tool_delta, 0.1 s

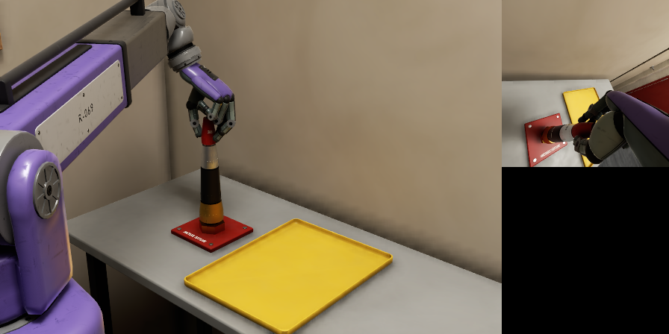R -85 466 1284, -16 98 -9, 98 14 -16, 20, tips 15 29 122, 23 64 123, 6 64 123, -8 29 64, -17 31 56. Base. Camera 1483, 0 39 92, 100 1 0

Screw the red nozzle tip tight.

R499501501506507552485t502518494i499491498m500492497r500500498l501500501 B500500500
